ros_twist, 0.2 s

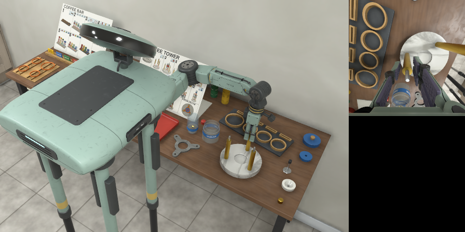R 555 -364 129, 0 0 -100, -99 -16 0, 30. Base. Camera -608 -697 1253, 63 40 -66, 55 -83 2

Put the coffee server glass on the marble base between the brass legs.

twist: {linear: {x: 0.001, y: 0.001, z: 0.029}, angular: {x: 0.00, y: 0.00, z: 0.00}}
gripper: {position: 0.030}
cmd_vel: {linear: {x: 0.000, y: 0.000}, angular: {z: 0.00}}
